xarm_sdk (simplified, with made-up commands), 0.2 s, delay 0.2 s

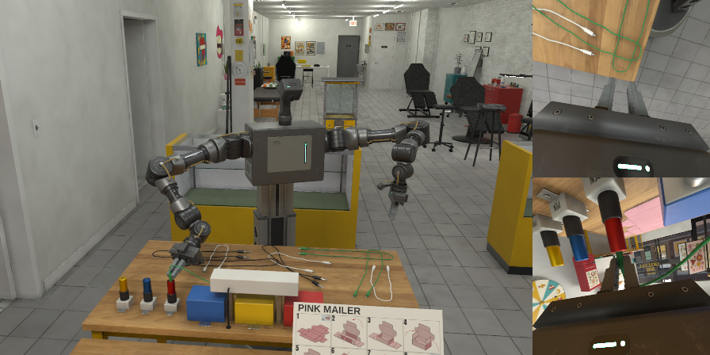R 576 -579 138, 69 -58 -42, 64 77 0, 10. L 419 387 203, -4 -13 -99, -94 34 0, 23. Base. Camera 2037 -610 943, -92 24 -30, 25 97 0
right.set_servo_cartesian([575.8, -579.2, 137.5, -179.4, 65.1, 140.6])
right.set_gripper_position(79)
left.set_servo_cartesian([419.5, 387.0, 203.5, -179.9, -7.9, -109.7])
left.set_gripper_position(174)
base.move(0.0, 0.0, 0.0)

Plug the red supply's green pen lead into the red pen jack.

right.set_servo_cartesian([576.5, -578.3, 140.2, -179.6, 65.5, 140.3])
right.set_gripper_position(179)
left.set_servo_cartesian([419.5, 387.6, 203.4, -179.9, -7.9, -109.7])
